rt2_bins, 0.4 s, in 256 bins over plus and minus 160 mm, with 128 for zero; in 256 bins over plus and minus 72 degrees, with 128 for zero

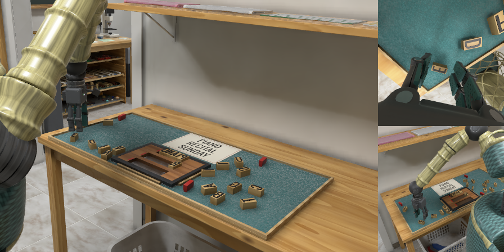R 532 253 75, 0 -1 -100, -76 -65 0, 52. Camera -206 -1054 601, 67 66 -34, 71 -70 4

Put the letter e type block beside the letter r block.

0 127 128 107 128 128 128 137
